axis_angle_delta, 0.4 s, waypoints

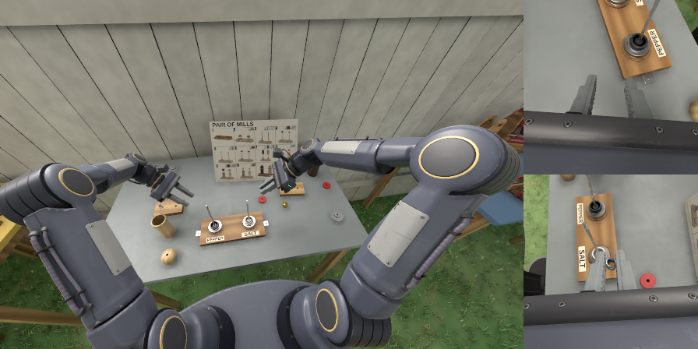R 441 -80 191, 2 71 -71, 100 -3 0, 12. L 499 219 110, -25 -66 -71, -94 34 1, 35. Base. Camera 52 -12 696, 67 -11 -73, -15 -99 0

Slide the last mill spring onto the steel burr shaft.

right position: -3.3 3.6 2.8; rotation: -0.01 0.04 1.00 1.5; gripper: 0.0
left position: 3.7 7.9 0.3; rotation: -0.01 -0.01 1.00 10.2
base: 0.0 0.0 0.0
